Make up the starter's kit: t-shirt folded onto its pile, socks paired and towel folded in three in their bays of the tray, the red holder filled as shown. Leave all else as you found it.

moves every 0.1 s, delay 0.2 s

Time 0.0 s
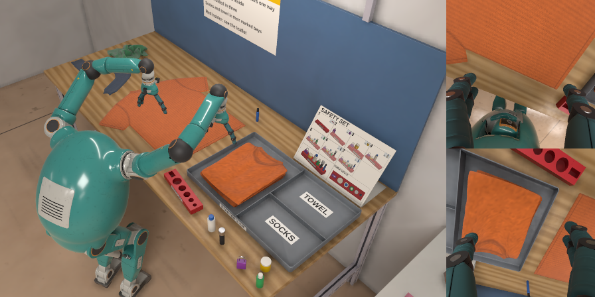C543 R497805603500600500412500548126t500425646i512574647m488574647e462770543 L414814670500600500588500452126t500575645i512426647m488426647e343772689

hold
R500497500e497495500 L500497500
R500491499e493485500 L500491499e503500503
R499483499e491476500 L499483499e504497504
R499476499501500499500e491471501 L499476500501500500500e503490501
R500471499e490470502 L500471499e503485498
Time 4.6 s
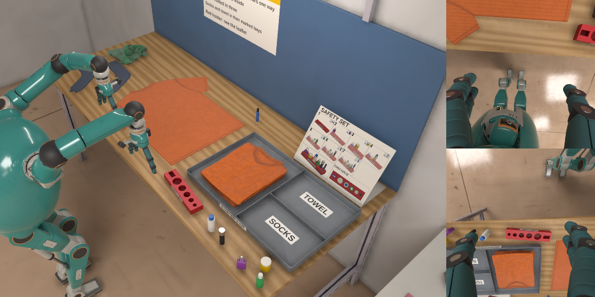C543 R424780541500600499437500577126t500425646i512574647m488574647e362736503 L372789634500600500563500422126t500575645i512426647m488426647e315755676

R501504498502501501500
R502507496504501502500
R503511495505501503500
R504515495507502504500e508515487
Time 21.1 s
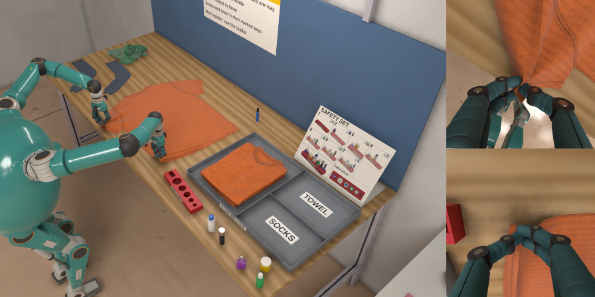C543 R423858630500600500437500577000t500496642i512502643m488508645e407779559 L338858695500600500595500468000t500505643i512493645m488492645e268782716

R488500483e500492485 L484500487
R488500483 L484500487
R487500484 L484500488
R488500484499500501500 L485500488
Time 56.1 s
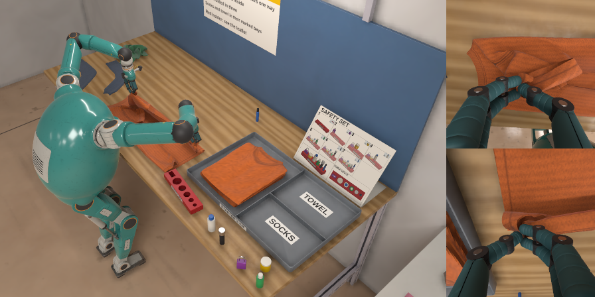C543 R467851649515598512436500577000t500494643i512506645m488506645e461771571 L376836736502600503562501422000t500505642i512493645m488493645e305773762

R494509494501500499500 L486520488499502501500
R494510495501500499500 L487521490
R493512494501501499500 L489522491499502500500
R495511495 L490523491499502500500
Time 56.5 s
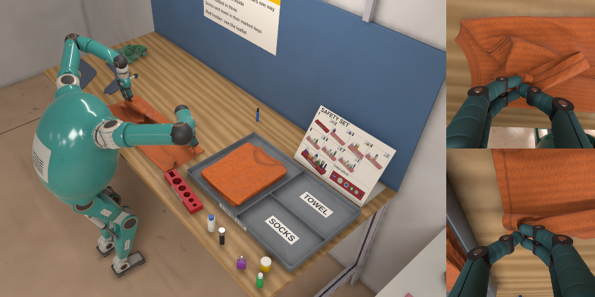C543 R464855646517598514436500577000t500494643i512506645m488506645e460772568 L369845730501600502560501420000t500505642i512493645m488493645e302774762

R495510495501500499500 L491523492499502501500
R496509496501500498500 L493521494
R497508497 L495518496499501500500
R498507498 L496514497499501500500
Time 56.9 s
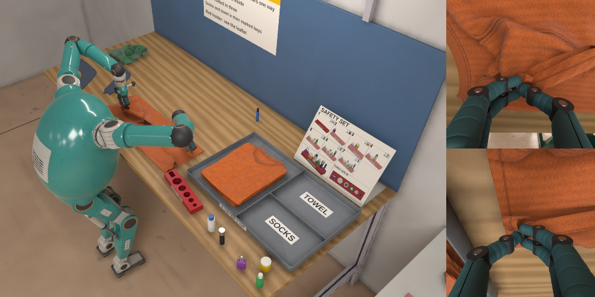C543 R461860644518597515437500577000t500494643i512506645m488506645e460774567 L365855726500600501558501418000t500505642i512493645m488493645e302778763

R499505499501500500500 L498509498500501500500
L499505499
hold
hold
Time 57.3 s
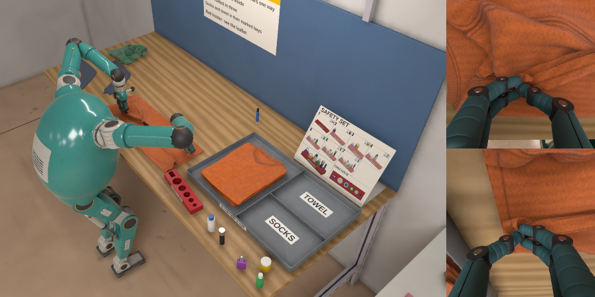C543 R460862643520597517437500577000t500494643i512506645m488506645e460775567 L363861725500600500556500417000t500504642i512493645m488493645e302781764

hold
Rt500514492i500488495m500488494 Lt500487493i500511495m500512495
Rt500507497i500494498m500494497 Lt500495498i500505498m500506498
Rt500496501i500503501m500503500 Lt500505502i500497501m500497501
R499501499t500493502i500506501m500506501 L499500500t500509503i500494502m500495502
Rt500489502i500509501m500509501 L499501499t500512503i500492502m500492501
R499501499i500509501 L499501498
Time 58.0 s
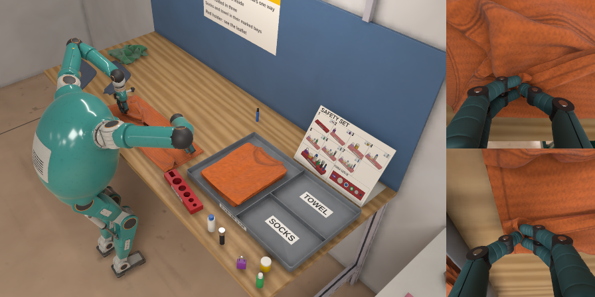C543 R460863643520597517437499577000t500493643i512507645m488508645e460775567 L363862725500600500556500417000t500507643i512492645m488492646e302781764

R499501499t500494501i500510501m500506501 L499501499t500506500i500494500m500494500
R498501499i500507501m500503500 L498501499i500497500
Rt500496500i500507500m500503500 L498502499t500503500i500496500m500496500
R499500499t500497500i500506500 L499502499i500497500
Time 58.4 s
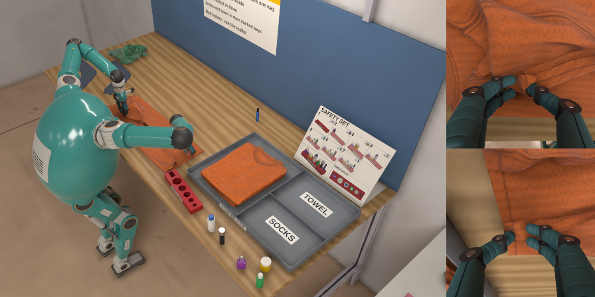C543 R460863643520597517437500577016t500483645i512517646m488516647e460775566 L362862724500600500556500417016t500517646i512484647m488484647e302782764

R497500497m500502500 L497501497
R494500495 L494500494499500502500
R490500492i500500501 L491499491497500503500
R487500490t500501500i500501500m500499500 L489499488496500504500
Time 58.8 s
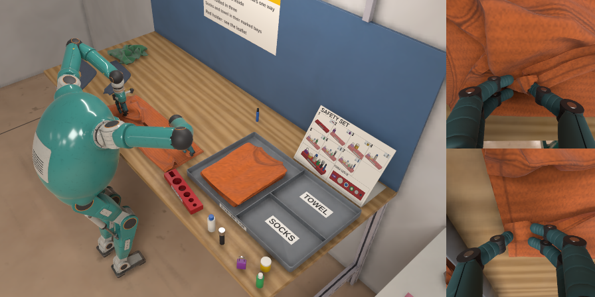C543 R458863642520597517437500577023t500480645i512523646m488518646e460775566 L361862723500600500556500417021t500519646i512481647m488481647e302782764

R488500491t500504499i500497499m500497499 L491499489497501504500e501505501
R492499494t500505499i500496499m500496499 L496497493498501503500e498523502
R496499496 L498495497e491537502
R497499497 L498494498e491541500
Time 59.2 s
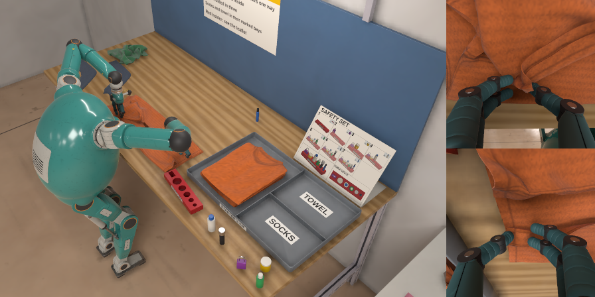C543 R453863638520597517437499577021t500482645i512522646m488517646e459775563 L357862719494600496556500417022t500520646i512481647m488481647e302783764

R496499497m500499500 L498494498e494542499
R497496497t500499500 L499492498e498548496
R497490497m500500501 L499487498e505561491
R497484498t500495501i500500501m500504501 L500481499t500501500m500499500e514567486
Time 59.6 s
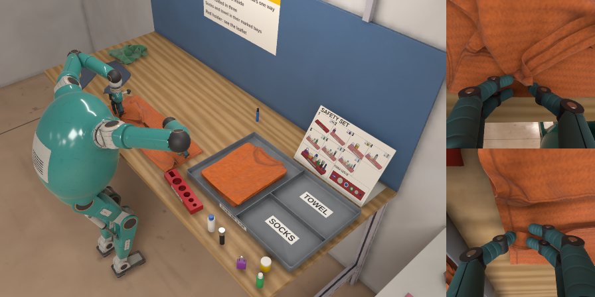C543 R452863636520597517437499577015t500485644i512519646m488515646e458775561 L356859718493600495556499417022t500520646i512481647m488481647e299800764

R496482498499500500500 L501481500501498500500e518543490
R498481499498500501500t500496501m500504501 L503481500501497499500t500502500i500499500e515507498
R500480500498500503500m500503500 L506481500502498499500t500501500m500499500e512485506
R501480501498500504500t500498500i500501500 L508481501502498499500t500501500i500498500m500499500e511475508
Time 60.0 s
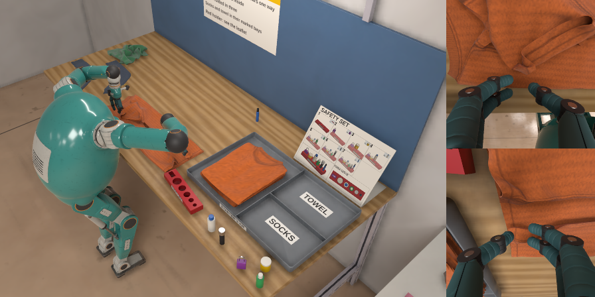C543 R450855635520597516437500577021t500481645i512520647m488518647e456773559 L356851717494600495557499418023t500520646i512481647m488481647e302823760

R502481501497500504500 L511482502502498498500i500499500e510473508
R502481501496500503500t500498500i500502500m500502500 L513483503501498498500t500501500i500499500m500499500e509473507
R502481502497500504500m500501500 L515483505501498499500i500499500m500499500e510475505
R503480503497500504500m500501500 L517483506501498498500t500501500m500499500e510476504
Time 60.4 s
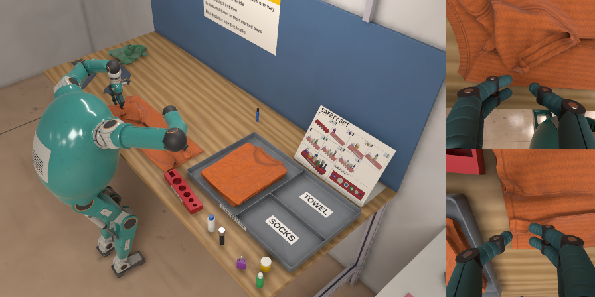C543 R451847635514598512437500577024t500479645i512520647m488520647e455769557 L360843718497600498560500420025t500521646i512479647m488480647e307814763

R504482503497500503500t500499500m500501500 L518486506501498498500m500499500e510478503
R503485503497500503500 L517488507501498499500e510480502
R503486503498500502500 L515489506501499499500e507483501
R502491502499500502500 L511494504501499499500e506488500
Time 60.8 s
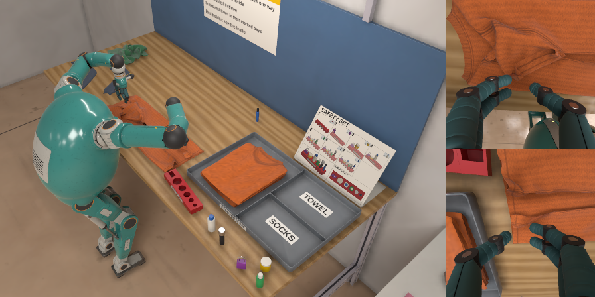C543 R452839636509599507437500577027t500477645i512521647m488521647e455767559 L367837721499600499562500422027t500522646i512479647m488479647e312804765

R502495501 L506497502e502494501
L502499501
hold
hold
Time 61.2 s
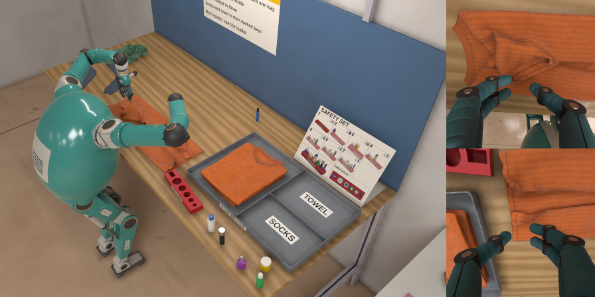C543 R453835637507600506437500577027t500477645i512521647m488522647e455766560 L371834722500600500563500423027t500522646i512479647m488478647e314798765

B499500498
B499500492
B498501481
B497501469
B496502459
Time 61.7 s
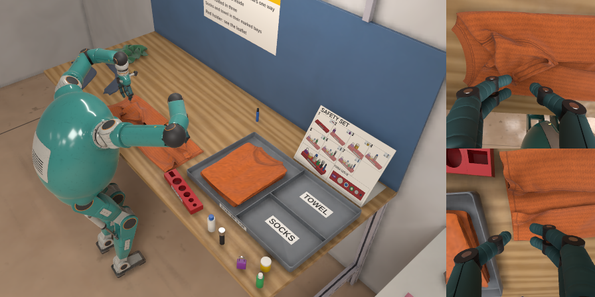C543 R452835636507600506438500578027t500477645i512521647m488522647e454766558 L372834722500600500563500422027t500522646i512479647m488478647e315798765

B495502450
B493502441
B493502434
B493503429
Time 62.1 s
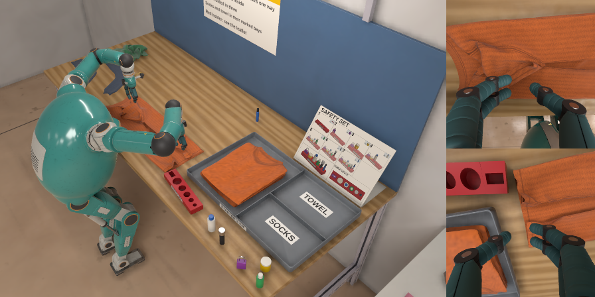C543 R451835621508600505447500585027t500477645i512521647m488522647e443766544 L381834716500600500553500415027t500522646i512479647m488478647e330798766

B492503426
B492503423
B492504423
B492504424
